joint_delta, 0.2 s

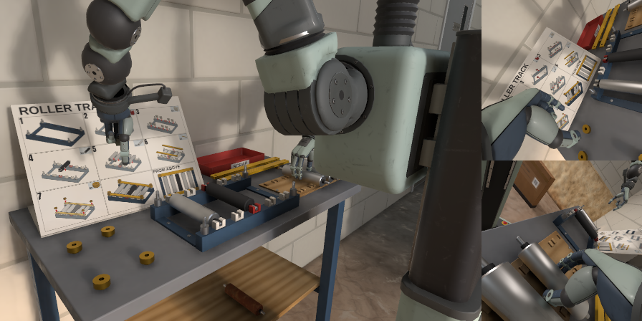R joints 130 59 20 117 21 -28 -125, 367 -239 28, -1 1 -100, 0 100 1, 41, tips 13 12 105, 20 65 106, 5 66 105, -8 34 55. L joints 170 19 -38 129 -27 -15 -56, 400 335 193, 0 -1 -100, -91 42 0, 29, tips 13 -11 104, 12 -67 105, 5 -37 62, -8 -34 55. Torso joints 713. Base. Camera -191 614 375, 67 -68 -29, -71 -71 2

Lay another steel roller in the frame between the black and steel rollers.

R500500500500500500500491t500505500i500494500m500495500r500500500 Lt500501500i500500500m500500499r500500499 B500500500
